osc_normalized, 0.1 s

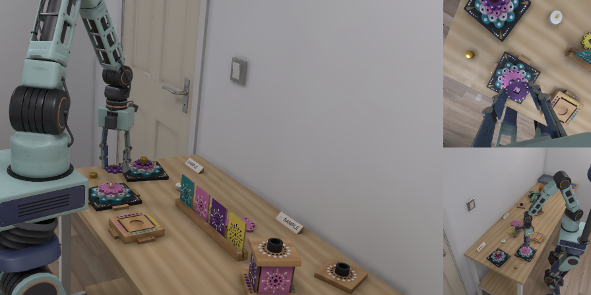R 352 190 123, 0 -1 -100, 57 -82 1, 55. Base. Camera -448 -1085 723, 66 67 -33, 73 -67 10

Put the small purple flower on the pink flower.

[-0.006, 0.015, -0.072, 0.000, 0.000, 0.000, 0.41, 0.000, 0.000, 0.000]
